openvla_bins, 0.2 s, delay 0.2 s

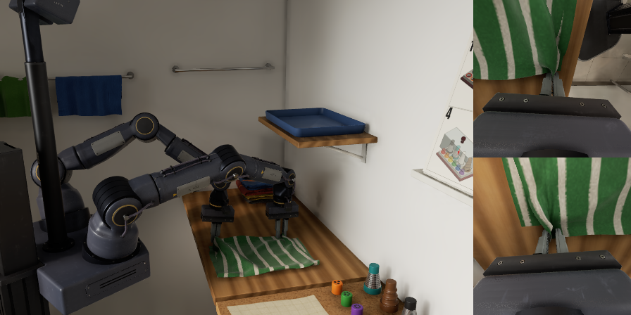R 164 284 1622, -1 96 27, -98 5 -22, 13. L -79 290 1564, -12 96 24, -97 -6 -25, 2. Base. Camera 729, -1 -96 -27

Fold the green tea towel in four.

126 128 127 128 128 128 13 128 128 128 128 128 128 0 128 128 128
